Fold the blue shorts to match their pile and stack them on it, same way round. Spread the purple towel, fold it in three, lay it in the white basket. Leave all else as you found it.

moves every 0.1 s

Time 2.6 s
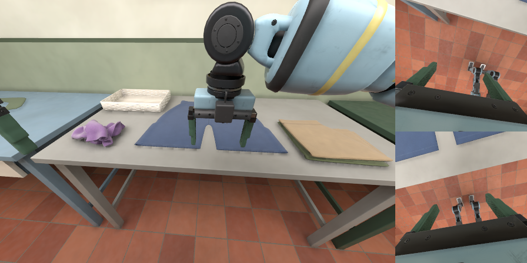C536 R512555313500600501600500493110e581515281 L407545295500600499600500493110e360525245 E504536

hold
E490505
E465518
E431536
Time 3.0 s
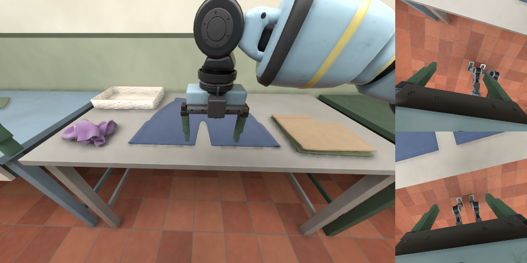C538 R505554314500600501600500501110e576514288 L402544288500600499600500501110e359524234 E499538

E402551
E386560
E389558
E412546
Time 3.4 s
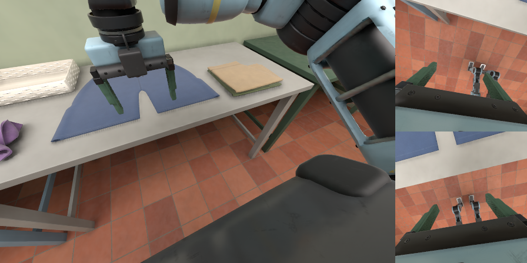C552 R466549310500600500589500546110e541509319 L385539241501600499589500546110e371519173 E473552

E446528
hold
hold
hold
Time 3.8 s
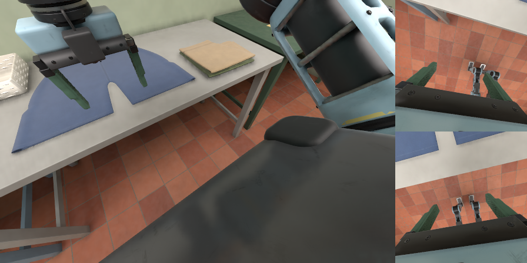C556 R456548306500600500582500557110e529507325 L385538227501600500582500557110e380517158 E465556

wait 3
R500499500 L500499500
R500495500e497506502 L500495500e500497500
R500488499e495508503 L500488499e500490500
R500481500e494503502 L501481499e501482499
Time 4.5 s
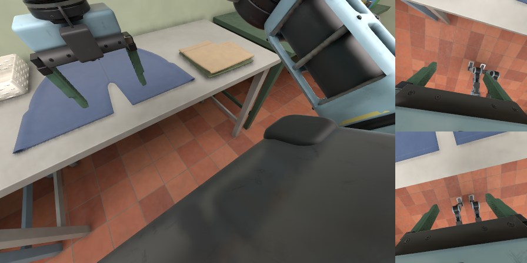C556 R455547306500600500582500557110e527511326 L385537227501600500582500557110e380518158 E465556

R500475500501500501500e495497500 L501476500e502477499
R500472500e494494498 L500472500e502476501
R500475500e494491497 L500474500e502478501
R500479500e495491497 L500479500e502480500
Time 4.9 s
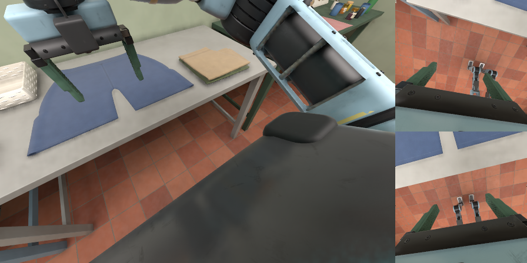C556 R454545308499600501582501557110e524518327 L383535229501600500582500557110e379516161 E465556

R500483500e496492498 L500483500500500501500e501483499
R500481500e497489497 L500481500e501482499
R500482500e497489497 L500482500e501482499
R500481500e496490497 L500481500e501481500
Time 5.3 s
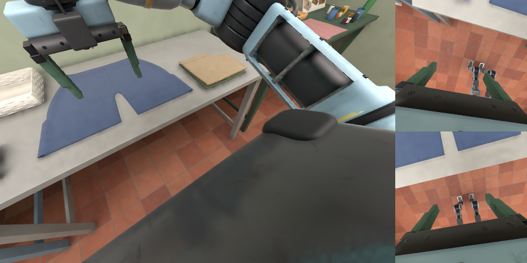C556 R452545310499600501582500557110e521522328 L382535231500600500582500557110e379517162 E465556

R500480500e496490496 L499480500e501480500
R499482500e497488496 L499481500e501480500
R499488501e499488497 L500486501500500499500e501482498
R500495500499500499500e501494499
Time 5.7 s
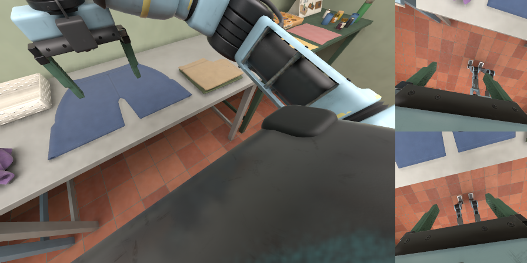C556 R451547313499600501582500557110e518527329 L380537233500600500582500557110e377518164 E465556

R500500500e500498500 Le500498500
L499501500
hold
hold
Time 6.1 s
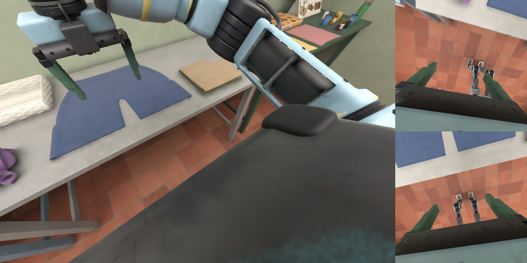C556 R450548313500600500582500557110e518527329 L380538233501600500582500557110e377518165 E465556

hold
B503501499
B510505497
B518510495
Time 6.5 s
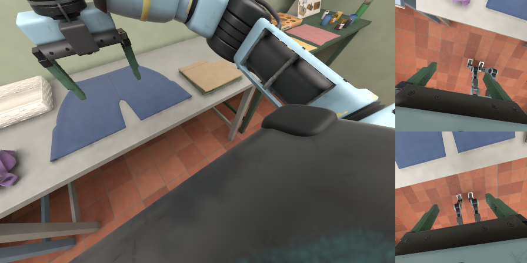C556 R450548313499600500582500557110e518527329 L380537233500600500582500557110e377518164 E465556

B527514493
B535518491
B542521488
B549524486
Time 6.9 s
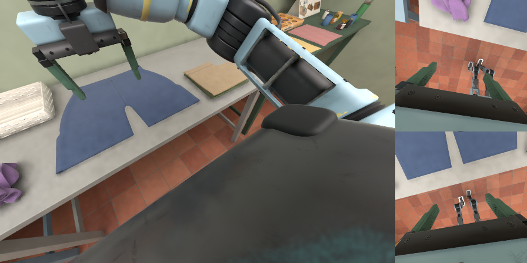C556 R450548313500600500582500557110e520527328 L380538233500600500582500557110e380518162 E465556

B553526485
B557528485
B559530484
B561531483
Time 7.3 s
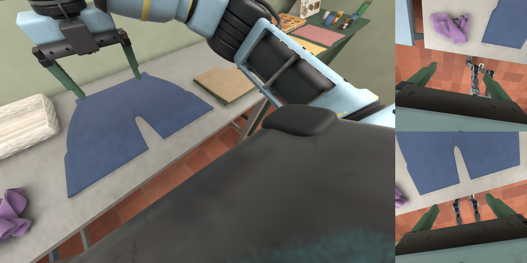C556 R450548313500600500582500557110e518527329 L380538233501600500582500557110e377518165 E465556

B561530483
B560529484
B557528484
B552526485
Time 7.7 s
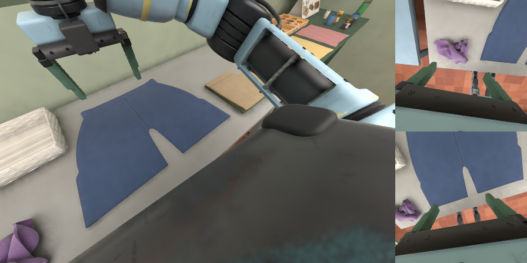C556 R451548313500600500582500557110e521527327 L380538233501600500582500557110e381518162 E465556

B547524487
B541521489
B534518490
B527514492
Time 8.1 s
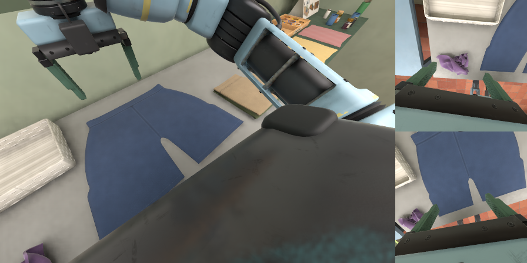C556 R451548313500600500582500557110e520527328 L380538233501600500582499557110e379518163 E465556

B519509495
B510505498
hold
hold
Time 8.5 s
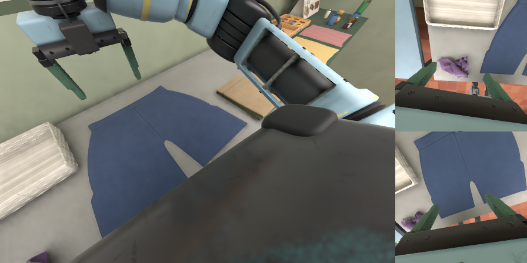C556 R451548313500600500582500557110e518527329 L380538233501600500582500557110e377518165 E465556

hold
hold
hold
hold
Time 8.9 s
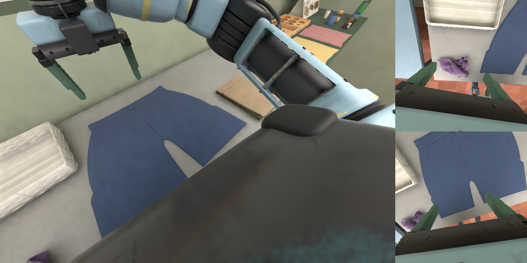C556 R451548313500600500582500557110e518527329 L380538233501600500582500557110e377518164 E465556

hold
E502500
E518498
E548495
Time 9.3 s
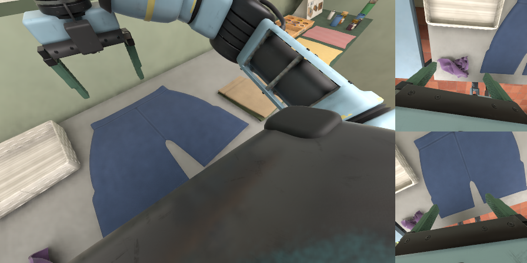C556 R454548315500600500584500554110e522527328 L380538238501600500584500554110e375518169 E467556

E581492
E607489
E616488
E607489
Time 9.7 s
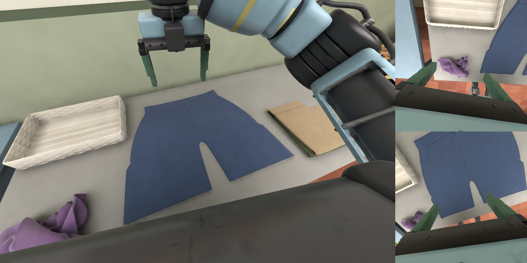C553 R493549325500600500599500513110e561528308 L394539287501600500599500513110e360519227 E492553

E581492
hold
hold
hold
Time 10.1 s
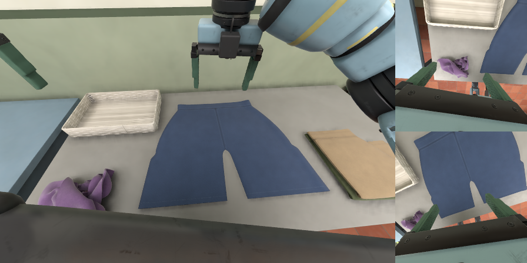C552 R514549324500600500600500491110e576528293 L409539308500600499600500491110e362519257 E505552

hold
hold
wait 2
R492506495499499500495e498498500 L506505508502499500495
R484512489499499500488e497495500 L513511517504499500488
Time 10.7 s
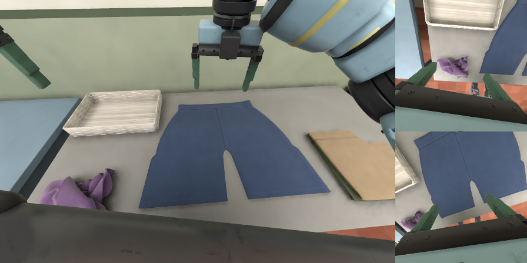C552 R514549324500600500600500491110e576528293 L409539309500600500600500491110e363519258 E505552

R480516485498499500500e496492499 L517515522504499500500
R479517484498498500493e496488498 L519516524505498500493
R477518483498498500500e493486498 L521517525506498499500
R476519482498498501493e490493500 L522519527507498499493
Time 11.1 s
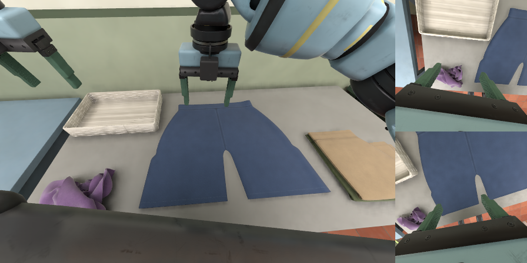C552 R503558317500600497600500494091e573523292 L418547320501600508600500494091e366518264 E505552

R475521481498498501500 L523520529507498500500
R475522481497498500492 L525521530506498500492
R474522480497497500500 L527522531507498499500
R474523479498497500494 L527524531507498499494
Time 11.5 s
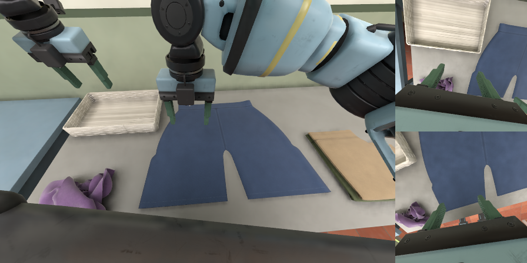C552 R494566309500600494600500497076e566526294 L427555331500599516600500497076e372519273 E505552

R475522478498498501500 L528524531507498500500e519500522
R476522478498498501494 L529524531507497500494e521500522
R477522479499498500500 L530525531507497500500e523503523
R478522479499498500495 L530527530506498500495e524506523
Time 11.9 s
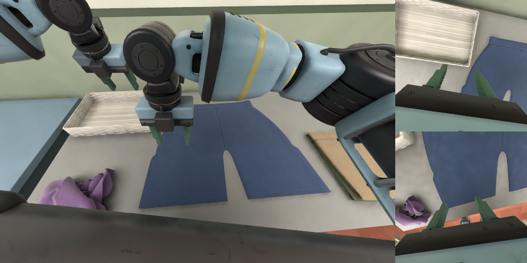C552 R482577299500600491600500501064e557531295 L441567346499596527600501501064e381519283 E505552

R479521479498498500500 L530526530506498500500
R480521480498498500495 L530526530507498500495
R481521480499498501500 L530526529507498500500
R482520480499498501496 L529526527506498500496
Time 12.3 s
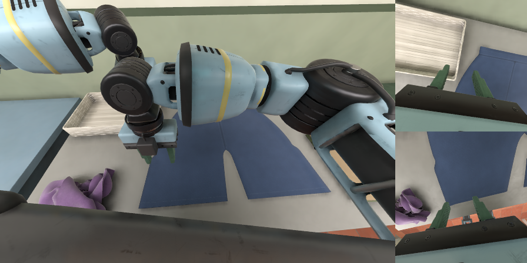C552 R473586290501599489600500504054e549537294 L454579359498594535600501504054e394523293 E505552

R483519481499498500500 L529525526505498500500
R484517483499498500500 L528525525505498500500e531509516
R486516483499498500500 L526524523505498500500
R488516484499499500495 L525522521504499500495
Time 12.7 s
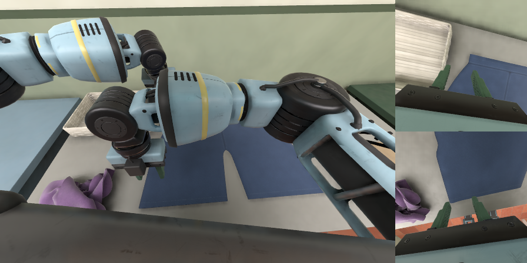C552 R466595282501599487600500507050e542541293 L467590369497591541600501507050e407528300 E505552

R489514486499499500500 L523521520504499500500
R491512488 L521519517504499500500
R494507492500499501500 L512511510
Re499513499 L504503503
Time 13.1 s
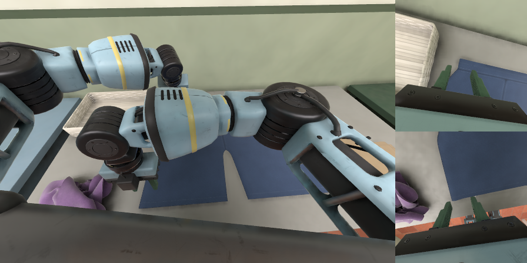C552 R462600277501599487600500508045e538544292 L475598376496589545600500508045e417534304 E505552

Re500520499 L500500500
R499503498 L504504503
R496506494 L510510509501499500500
R496506494500499500500 L512510509502499500500
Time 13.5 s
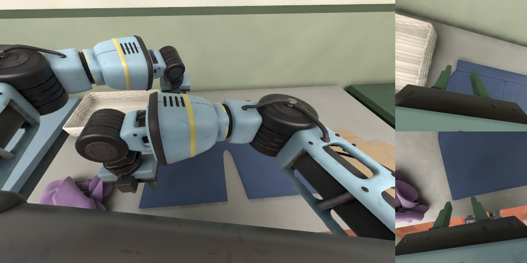C552 R461601275501599487600500508045e537550292 L477599378496589546600500508045e421535305 E505552

R498504496 L506506505
L501501501
hold
hold
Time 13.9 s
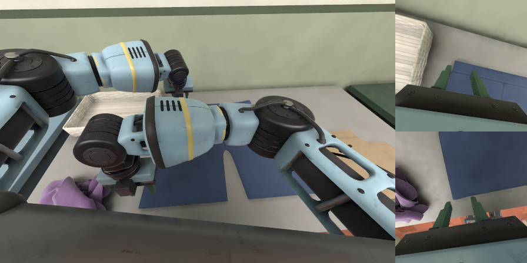C552 R461602274501599487600500509045e536551291 L479601379496588547600500509045e423536305 E505552

R500509501 L502509502
R500519501 L503519502
R500523501 L504524502e509510502
R499523501 L504522503
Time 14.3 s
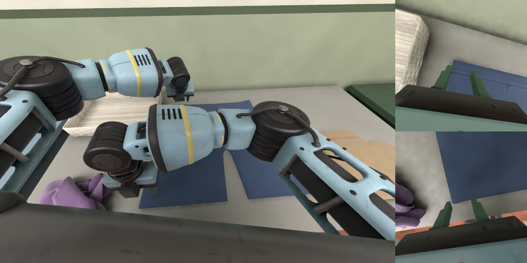C552 R460608275501599486600500509045e536554291 L480608380496588547600500509045e425540305 E505552

R499523500 L505521502
R499521500 L504521502
R500513500 L502513501
hold
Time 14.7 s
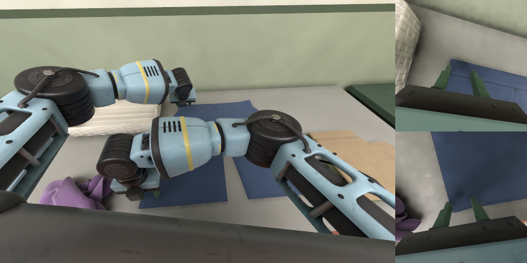C552 R460616275501599486600500509045e536559290 L481615381496588547600500509045e428544306 E505552

hold
hold
hold
R500501500 L500501501
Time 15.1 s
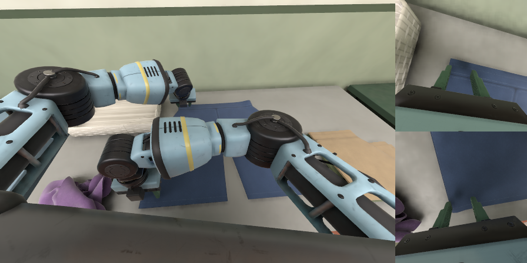C552 R460617275501599487600500509045e536559290 L481615380496588547600500509045e428544306 E505552

R500502500 L500502502
R500503499 L500503501
R500503499 L500503501
R500503499 L500503502
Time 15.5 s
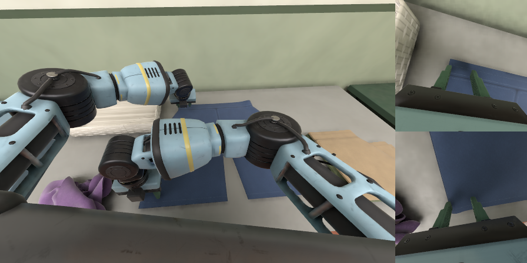C552 R460618275501599487600500509045e536559290 L481616381496588547600500509045e428545306 E505552

R500503500 L500503502
R500503500 L500503501
R500503500 L500503501
R500502500 L500503502
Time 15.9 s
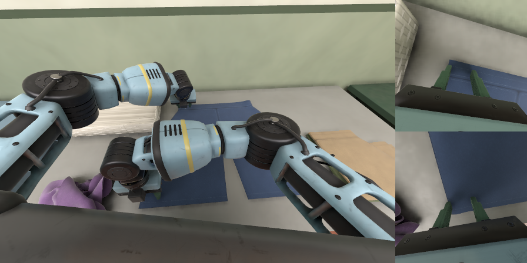C552 R460619275501599486600500509045e536560290 L482618382496588547600500509045e429546306 E505552

R500502499500500500497 L499503502
R500503499500500500508 L499503501
R499503499 L500502501
L500501501
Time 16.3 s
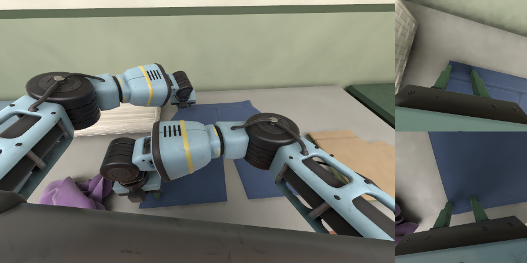C552 R460619275501599487600500509043e536560290 L481619382496588547600500509045e430547306 E505552

hold
R500503500
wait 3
L500501501
L500502501
L500503501
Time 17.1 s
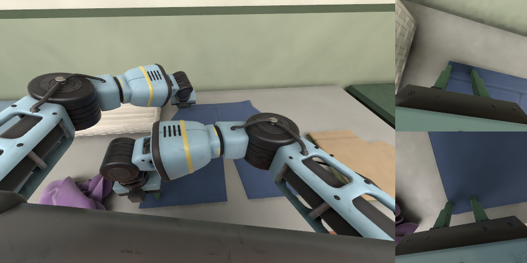C552 R460619275502599487600500509043e536560290 L481619383496588547600500509045e430547306 E505552

L500503502500500500497
L500503502
R500502500 L500503501
L500503501
hold
R500503499
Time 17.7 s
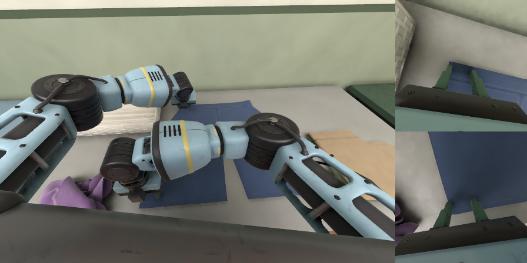C552 R460619275502599487600500509043e536560290 L481620383496588547600500509042e431548306 E505552

L499503501500500500503
hold
hold
L499503501500500500497
